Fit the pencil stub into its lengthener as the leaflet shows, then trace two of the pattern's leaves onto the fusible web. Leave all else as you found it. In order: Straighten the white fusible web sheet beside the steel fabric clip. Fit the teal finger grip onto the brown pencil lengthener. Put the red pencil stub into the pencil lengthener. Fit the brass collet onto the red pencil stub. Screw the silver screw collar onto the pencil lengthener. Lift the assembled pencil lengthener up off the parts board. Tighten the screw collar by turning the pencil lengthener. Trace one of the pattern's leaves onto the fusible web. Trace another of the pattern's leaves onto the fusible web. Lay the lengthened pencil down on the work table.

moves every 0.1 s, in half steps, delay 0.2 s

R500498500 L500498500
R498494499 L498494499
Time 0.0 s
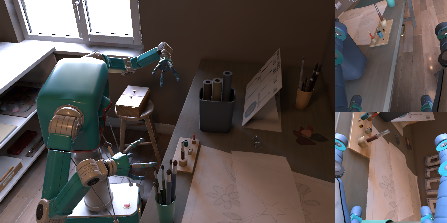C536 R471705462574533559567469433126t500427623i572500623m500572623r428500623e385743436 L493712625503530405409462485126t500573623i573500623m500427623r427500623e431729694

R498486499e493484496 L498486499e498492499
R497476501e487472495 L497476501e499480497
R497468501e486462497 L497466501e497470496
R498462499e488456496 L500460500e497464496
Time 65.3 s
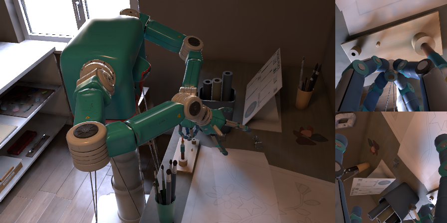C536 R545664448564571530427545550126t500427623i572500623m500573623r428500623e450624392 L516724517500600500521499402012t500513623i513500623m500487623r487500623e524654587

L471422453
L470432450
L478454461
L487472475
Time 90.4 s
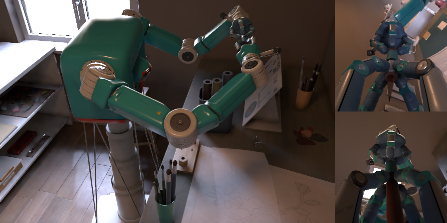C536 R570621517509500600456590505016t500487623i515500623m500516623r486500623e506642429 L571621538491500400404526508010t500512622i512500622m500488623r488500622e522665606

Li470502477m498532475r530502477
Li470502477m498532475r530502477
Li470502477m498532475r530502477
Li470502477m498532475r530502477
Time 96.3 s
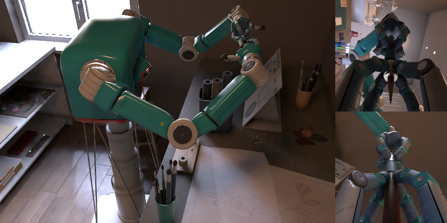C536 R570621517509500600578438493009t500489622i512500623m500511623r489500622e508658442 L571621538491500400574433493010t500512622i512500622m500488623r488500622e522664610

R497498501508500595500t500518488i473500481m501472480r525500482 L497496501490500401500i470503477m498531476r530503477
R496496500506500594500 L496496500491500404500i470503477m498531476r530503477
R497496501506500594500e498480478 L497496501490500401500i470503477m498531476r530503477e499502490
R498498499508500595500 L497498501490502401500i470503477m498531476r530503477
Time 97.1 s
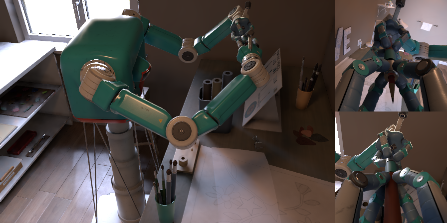C536 R570621517509500600571570494009t500489622i512500623m500511623r490500622e507652435 L571621538491500400440420505010t500512622i512500622m500488622r488500622e522665608

R496498498508500595500t500520487i470500478m501470477r527500479 L498496499490502401500i470503477m498531476r530503477
R496496498507500592500t500521485i468500475m501467474r530500476 L496496500491502404500i470503477m498531476r530503477
R497498501505500575500m501466472 L496498503493500421500i470503477m498531477r530503477
R497498501504500556500t500518487m501464472 L497496501493500442500i470503477m498531476r530503477
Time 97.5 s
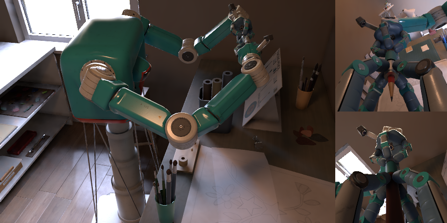C536 R570621517509499600507600500009t500490622i512500623m500512624r490500622e507647431 L571621538491500400402483509010t500512622i512500622m500488622r488500622e522665606

R497498501502500530500t500516489i475501480r533501474 L497496501497500469500i470503477m498531476r530503477
R498496499501500510500t500514491i477501482m500464471r535501473 Li470503477m498532476r530503477
Ri477501482r535501472 L497498501499500497500i470503477m498532476r530503477
Ri478502483r536501472 Li470503477m498532476r530503477
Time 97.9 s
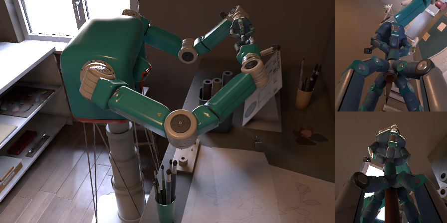C536 R570621517509500600466594503006t500494620i506500620m500514624r485500624e506644430 L571621538491500400404526508010t500512622i512500622m500488623r488500622e522665607

Ri478502483m499464471r536502472 Li470503477m498532476r530503477
Rt500511493i483502488m499471480r529502481 Li470503477m498532476r530503477
Rt500504498i494501497m500489495r511501495 Li470503477m498532475r530503477
Rt500499500i501500500m500501500r499500500 Li470503477m498532475r530503477
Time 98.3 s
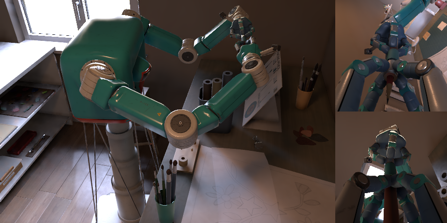C536 R570621517509500600465594503006t500493620i506500620m500513624r485500624e506644430 L571621538491500400404526508010t500512622i512500622m500488623r488500622e522665607

Rt500498500i502500500m500502500r499500500 Li470503477m498532475r530503477
Rt500497500i503500500m500504500r498500500 Li470503477m498532475r530503477
Rt500496499i503500499m500504499r497500499 Li470503477m498532475r530503477
Rt500493501i507500501m500505499 Li470503477m498532475r530503477
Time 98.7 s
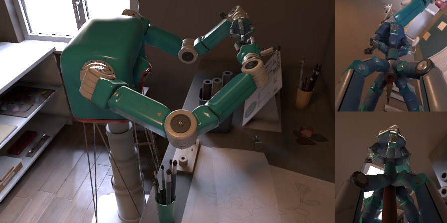C536 R570621517509500600465594503010t500491621i508500621m500515625r482500625e506644430 L571621538491500400404526508010t500512622i512500622m500488623r488500622e522665607

Rt500493502i508500502m500503499r499500499 Li470503477m498532475r530503477
Ri507500502r501500499 Li470503477m498532475r530503477
Li470503477m498532475r530503477
Rt500498501i503500501m500499500 Li470503477m498532475r530503477
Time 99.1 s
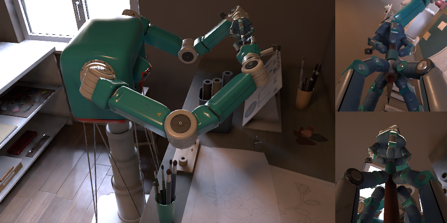C536 R570621517509500600465594503021t500485621i513500622m500519623r480500624e506644430 L571621538491500400404527508010t500512622i512500622m500488623r488500622e522665607

Li470503477m498532475r530503477
R497498501500500496500 L498496499501500503500i470503477m498532475r530503477
R497496501498500478500 L498496499502500522500i470503477m498532475r530503477
R497496501496500457500 L497496501504500543500i470503477m498532475r530503477e498502495
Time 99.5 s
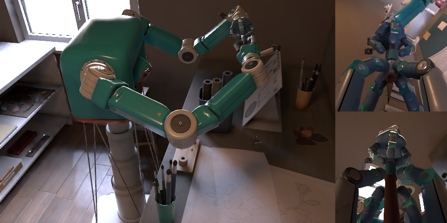C536 R570621517509500600465594503024t500482623i518500623m500519623r481500623e506644430 L571621538491500400404526508010t500512622i512500622m500488623r488500622e522665607

R497496501495500429500 L497498501508500570500i470503477m498532475r530503477
R497498501494500410500 L497496501508500591500i470503477m498532475r530503477
R497496501492500402500e501520514 L497496501508498598500i470503477m498532475r530503477
R497496501491500399500 L497498501510500599500i470503477m498532475r530503477
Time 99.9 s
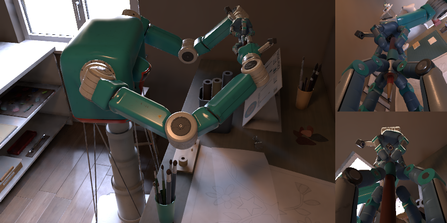C536 R570621517509500600506600500023t500482623i518500623m500518623r481500623e507646431 L571621538491500400401485509010t500512622i512500622m500488623r488500622e522665606

R496496500493500399500 L497496501509500601500i470503477m498532475r530503477e500500500
R498498499493500399500 L497496501509500601500i470503477m498532475r530503477
R498498499492500398500 L498498499511500601500i470503477m498532475r530503477
R497496501492500402500e501514514 L497498501509500596500i470503477m498532475r530503477
